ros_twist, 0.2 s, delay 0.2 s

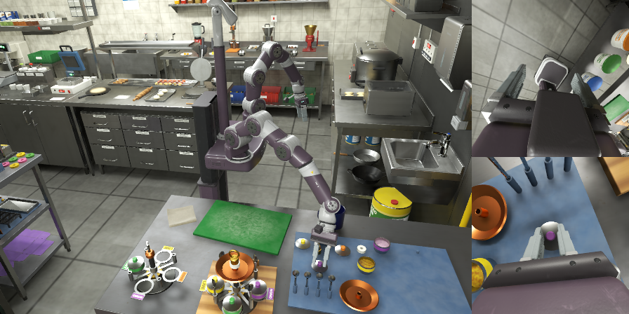R 455 -561 41, -10 -56 -82, -98 19 -1, 29. L 318 387 233, 18 -11 -98, 32 -93 16, 94. Base. Camera 404 -1511 1041, -23 84 -50, 97 24 -5

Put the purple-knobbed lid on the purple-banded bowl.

right_twist: {linear: {x: 0.000, y: 0.002, z: 0.000}, angular: {x: 0.00, y: 0.00, z: 0.00}}
right_gripper: {position: 0.000}
left_twist: {linear: {x: 0.000, y: 0.000, z: 0.000}, angular: {x: 0.00, y: 0.00, z: 0.00}}
left_gripper: {position: 0.094}
cmd_vel: {linear: {x: 0.000, y: 0.000}, angular: {z: 0.00}}
